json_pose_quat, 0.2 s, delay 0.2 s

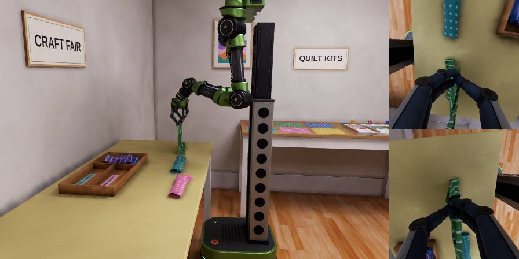R 387 -147 1013, -1 0 -100, -100 3 1, 0, tips 0 -8 144, 12 4 146, -12 3 146. L 386 77 1013, 0 0 -100, 100 0 0, 0, tips 0 7 145, 12 -3 146, -12 -6 147. Base. Camera 159 2000 1326, 7 -98 -18, -100 -7 1
{"right": {"position": [0.387, -0.147, 1.013], "rotation": [0.002, 0.695, -0.719, -0.003], "gripper": 0.000, "thumb": [0.000, -0.008, 0.144], "index": [0.012, 0.004, 0.146], "middle": [-0.012, 0.003, 0.146]}, "left": {"position": [0.386, 0.077, 1.013], "rotation": [0.000, -0.707, -0.707, 0.001], "gripper": 0.000, "thumb": [0.000, 0.007, 0.145], "index": [0.012, -0.003, 0.146], "middle": [-0.012, -0.006, 0.147]}, "base": [0.000, 0.000, 0.000]}

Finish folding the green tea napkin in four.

{"right": {"position": [0.431, -0.147, 0.977], "rotation": [0.000, 0.695, -0.719, -0.001], "thumb": [0.000, 0.006, 0.137], "index": [0.012, -0.008, 0.141], "middle": [-0.012, -0.008, 0.141]}, "left": {"position": [0.431, 0.077, 0.978], "rotation": [-0.001, -0.707, -0.708, 0.000], "thumb": [0.000, -0.008, 0.137], "index": [0.012, 0.008, 0.140], "middle": [-0.012, 0.007, 0.141]}}
